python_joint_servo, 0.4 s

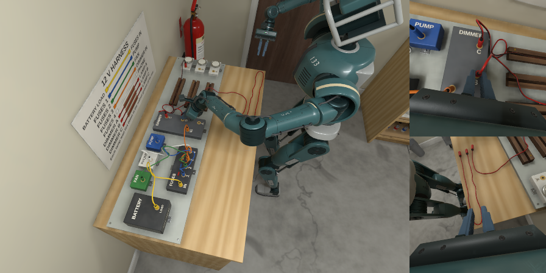R joints 41 98 -55 127 124 -57 111, 306 -273 147, 4 62 -78, 100 -8 -2, 17. L joints 91 36 -112 86 59 -47 63, 627 192 77, 57 -4 -82, -7 -100 0, 12. Torso joints 445. Base. Camera 375 860 1019, 11 -52 -85, -97 -22 1
right.servo_j([0.707, 1.710, -0.956, 2.222, 2.158, -0.994, 1.942])
right.gripper.move(0.017)
left.servo_j([1.589, 0.636, -1.960, 1.504, 1.030, -0.826, 1.106])
left.gripper.move(0.012)
torso.move(0.445)
base.move(0.000, 0.000, 0.000)

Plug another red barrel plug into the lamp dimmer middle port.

right.servo_j([0.707, 1.709, -0.955, 2.221, 2.157, -0.994, 1.943])
left.servo_j([1.567, 0.631, -1.961, 1.491, 1.010, -0.812, 1.115])
left.gripper.move(0.000)
